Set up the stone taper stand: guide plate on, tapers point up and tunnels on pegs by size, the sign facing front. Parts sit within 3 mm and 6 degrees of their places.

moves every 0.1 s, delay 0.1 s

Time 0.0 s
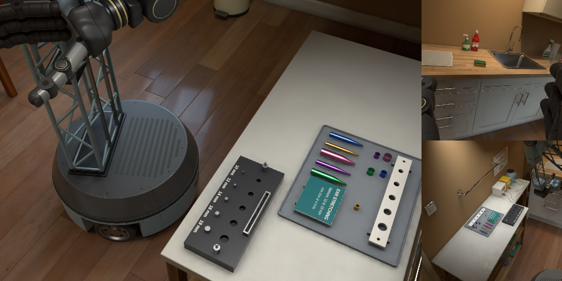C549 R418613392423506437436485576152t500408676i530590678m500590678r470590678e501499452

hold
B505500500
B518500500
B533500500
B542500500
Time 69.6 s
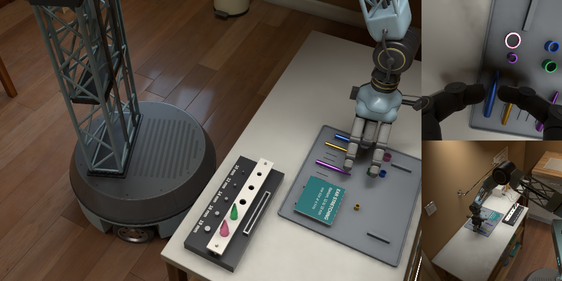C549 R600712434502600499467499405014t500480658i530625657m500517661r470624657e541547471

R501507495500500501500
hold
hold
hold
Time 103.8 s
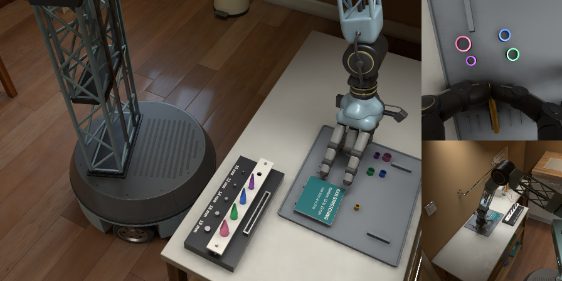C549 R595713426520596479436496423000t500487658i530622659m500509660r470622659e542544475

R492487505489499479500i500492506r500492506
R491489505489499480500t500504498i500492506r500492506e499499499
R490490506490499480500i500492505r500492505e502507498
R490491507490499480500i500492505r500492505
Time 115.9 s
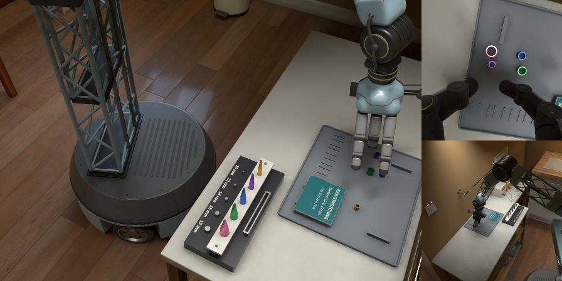C549 R603702428515598491469496405029t500469675i530622660m500521677r470619662e540539475

R517516492503499503500t500501500i500504496m500500499
R510512496502499502500t500503500m500501500r500505496
R504505498i500505496
hold
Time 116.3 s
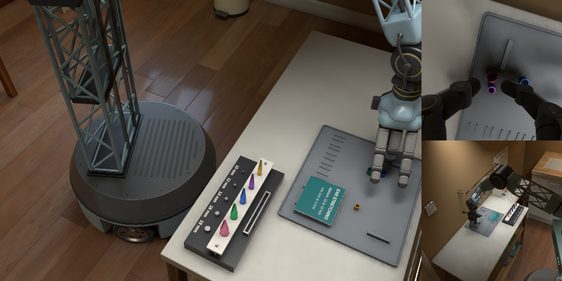C549 R612708425509600497472499404028t500472676i530620661m500523678r470621660e545553474

Rr500501499
hold
R500501500
R500503500
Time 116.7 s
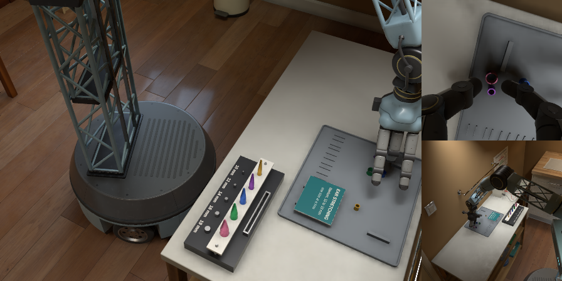C549 R612708424509600497472499404027t500474676i530623659m500524678r470625657e545553474

R500505500
R501505500i500502498
R501506500
R500506500
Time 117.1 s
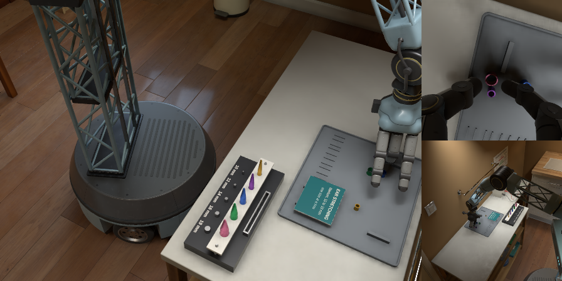C549 R612710424509600497472499404027t500474676i530623658m500524678r470625657e545555473

R500506500
R500505500i500503497
R500504500
R500504500
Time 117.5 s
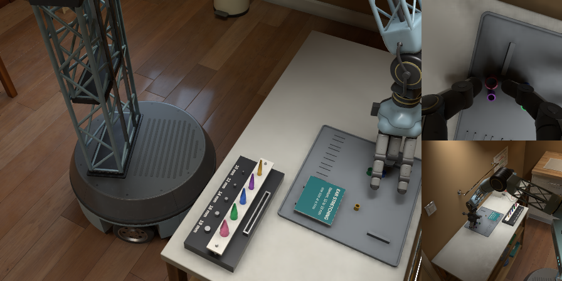C549 R612713424509600497472499404027t500474676i530623659m500524678r470625657e545557473

R500505500
R499505500
R500505500
R500500500
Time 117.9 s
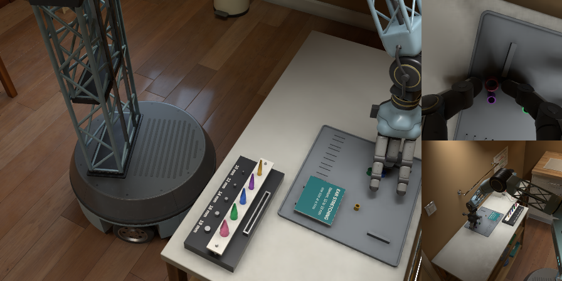C549 R612714424509600497472499404026t500474676i530622659m500524678r470625657e546558473

Rt500499500
hold
hold
hold
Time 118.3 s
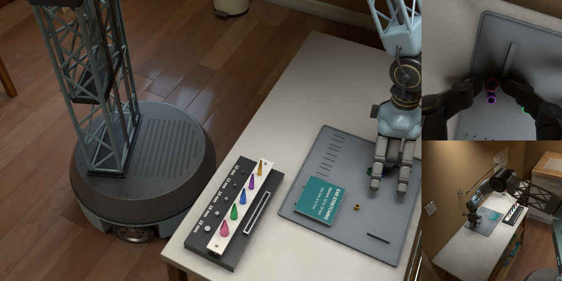C549 R612714424509600497472499404027t500474676i530622659m500524678r470625657e546558473

hold
R499500500500499500500t500504500i500502498m500496500
Rt500505500m500495500
Rt500505500m500495500
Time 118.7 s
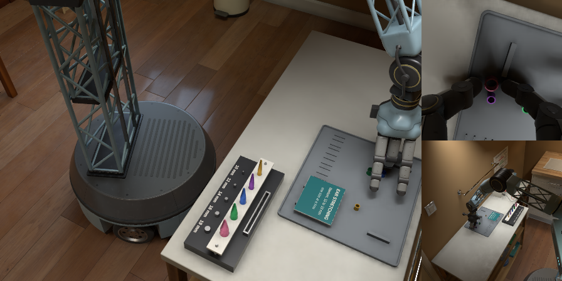C549 R612714424509600497473499404024t500475676i530622659m500523678r470625657e546558473

R500500500500501500500t500503499i500502498m500495498r500498502
R500500500500503500500t500504499i500499501m500493498r500494505
R500500500500503500500t500504499i500496503r500493506
R500500500499501500500i500495504r500493506
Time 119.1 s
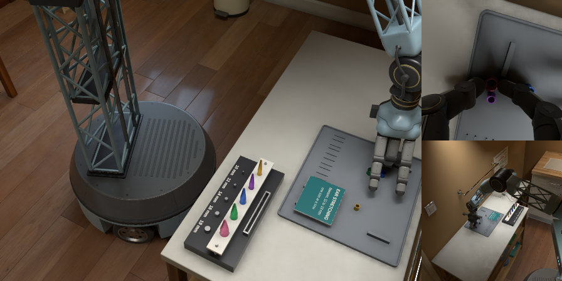C549 R612714424509600497471500404016t500478676i530620661m500518677r470621660e546558473

R500500500499498500500m500496499r500492506
R500499500500498500500i500495504r500494504
R500498500t500504499i500495503r500497502
R500496500i500497502r500496502
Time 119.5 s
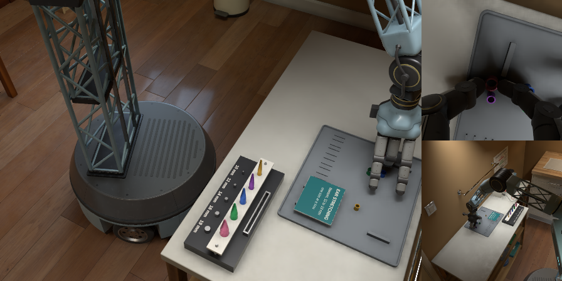C549 R612714424509600496472499404016t500479676i530615665m500518678r470612667e546558473

R500495501i500498501m500495499r500495503
R500492501i500496502
R500490500t500503499r500497502
R501488500t500502499m500496498r500499501
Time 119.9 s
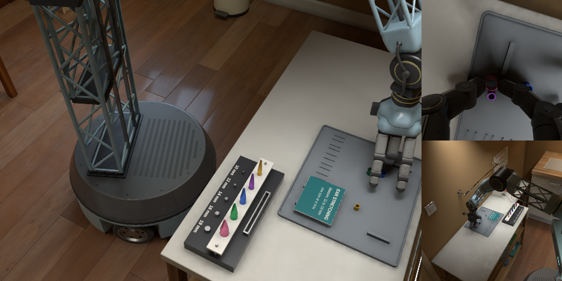C549 R612711424509600496472499404016t500479676i530609669m500518678r470608669e545556473

R500490500i500501499m500497499r500502499
R500494500t500501500i500504497m500498499r500505497
Rt500502499i500506497m500497499r500505496
Rt500503499i500504498r500503498
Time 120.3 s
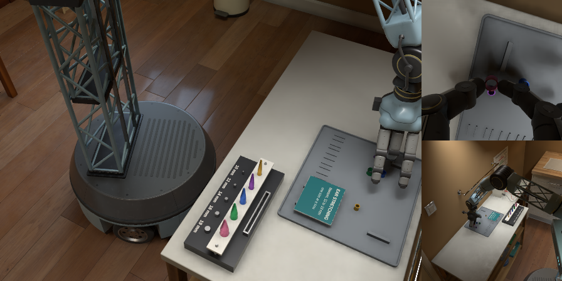C549 R612708424509600496472499404016t500479676i530610668m500518678r470610668e545553474

Ri500499500m500496499r500500499
R499499500i500499500m500495498r500498501
R496495502499500499500i500497501r500497502
R492490504498500497500i500498502r500498502
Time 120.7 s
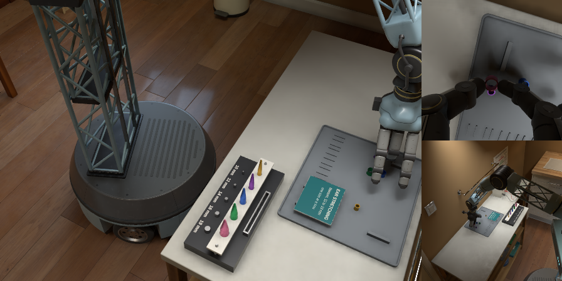C549 R612708424509600496472499404016t500479676i530612667m500518678r470611667e545553474

R484484505497500496500t500504499i500497502r500498502
R474481503496500495500i500497502r500497502
R463480498495500496500i500497502r500497502
R454481492494500496500i500497502
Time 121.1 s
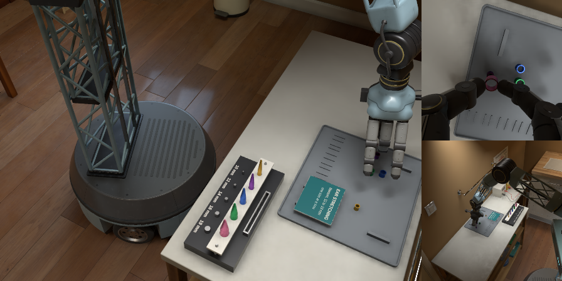C549 R604701426515598491472496404015t500479676i530608669m500518678r470608669e541542474

R446481487493500497500r500498501
R440480485493500497500
R437479484492500497500
R436479484492501497500
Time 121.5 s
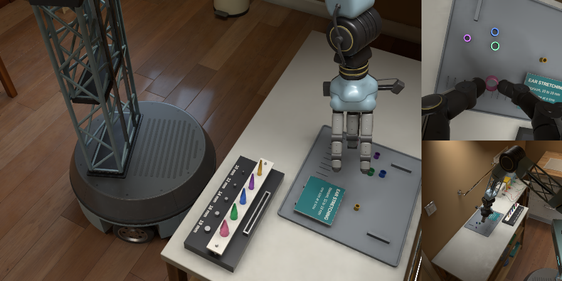C549 R581693420521596481471487405015t500479676i530606671m500518678r470606671e530526471

R437480482493500497500
R437482479495500498500
R438486475497500499500
R440489472t500503499i500501499r500501499
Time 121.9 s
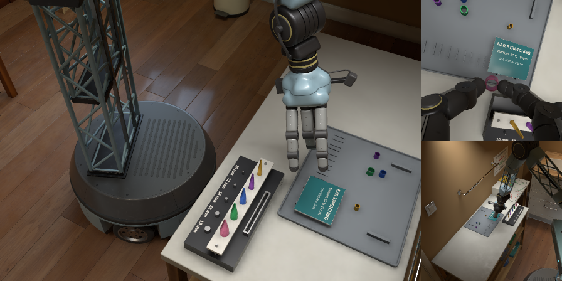C549 R555685412524593472471479407015t500479676i530606671m500518678r470606671e513514463

R444493470501500501500
R447495468503500502500
R451499467505499503500
R454502465507499504500
